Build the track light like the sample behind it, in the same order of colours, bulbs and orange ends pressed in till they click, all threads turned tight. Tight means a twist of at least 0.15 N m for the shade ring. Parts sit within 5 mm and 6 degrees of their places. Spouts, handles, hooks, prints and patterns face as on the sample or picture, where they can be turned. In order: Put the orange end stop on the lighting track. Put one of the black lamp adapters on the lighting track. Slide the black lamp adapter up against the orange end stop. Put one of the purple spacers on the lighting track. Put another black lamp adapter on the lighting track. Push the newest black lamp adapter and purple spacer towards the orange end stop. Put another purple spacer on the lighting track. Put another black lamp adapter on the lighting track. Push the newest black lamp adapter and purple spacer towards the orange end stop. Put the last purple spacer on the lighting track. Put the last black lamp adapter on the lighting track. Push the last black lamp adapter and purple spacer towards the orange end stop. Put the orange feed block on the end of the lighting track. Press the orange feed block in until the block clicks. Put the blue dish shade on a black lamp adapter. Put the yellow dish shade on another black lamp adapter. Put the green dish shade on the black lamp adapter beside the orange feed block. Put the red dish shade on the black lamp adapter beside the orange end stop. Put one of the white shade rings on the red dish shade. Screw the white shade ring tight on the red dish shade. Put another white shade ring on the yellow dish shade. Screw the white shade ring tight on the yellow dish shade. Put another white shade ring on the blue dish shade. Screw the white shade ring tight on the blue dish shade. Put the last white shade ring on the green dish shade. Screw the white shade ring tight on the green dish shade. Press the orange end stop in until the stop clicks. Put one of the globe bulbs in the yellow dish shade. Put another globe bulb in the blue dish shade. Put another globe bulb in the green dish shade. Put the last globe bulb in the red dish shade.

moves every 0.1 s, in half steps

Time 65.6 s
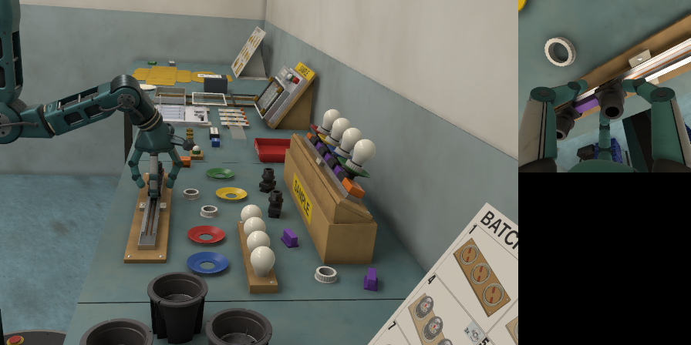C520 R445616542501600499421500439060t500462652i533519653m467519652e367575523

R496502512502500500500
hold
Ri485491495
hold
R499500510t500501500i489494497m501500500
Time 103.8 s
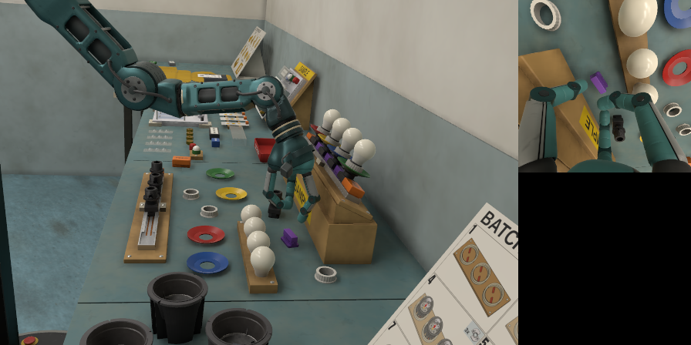C520 R522606497500600500422500563038t500462652i496498633m466520652e443550516

R500516500i492495490
R500532498i492495490
R498546498i493496489
R500552500498500500500i493496489
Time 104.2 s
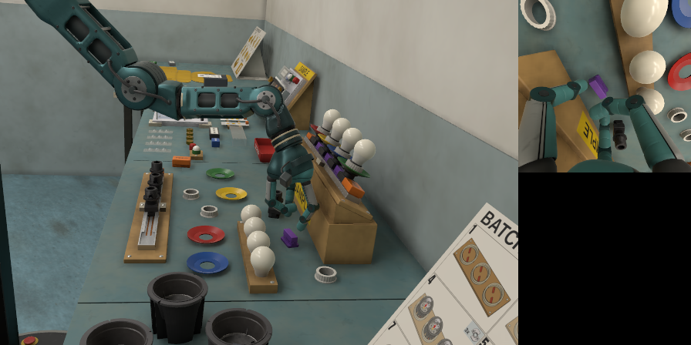C520 R522612497500600500422500563045t500462652i487492622m466520652e443550516

R500546500i494496489
R500534500500500500500t500501499i495497490
R500518500t500503498i497499492
Rt500502498i499499494
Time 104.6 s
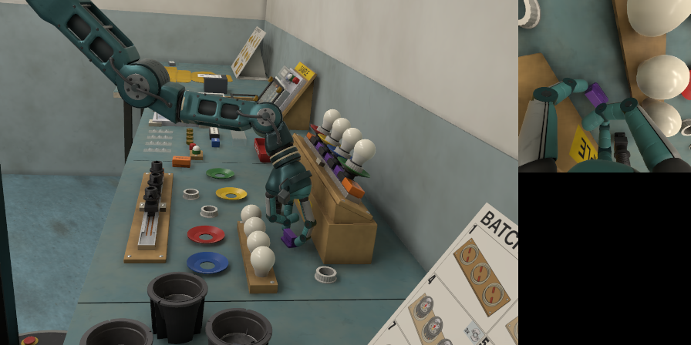C520 R522620497500600500423500563049t500462652i480489609m466520652e444549516

Rt500502498i500500495
Ri500500495
Rt500491498i501500495m508495500
Rt500504498i501500495
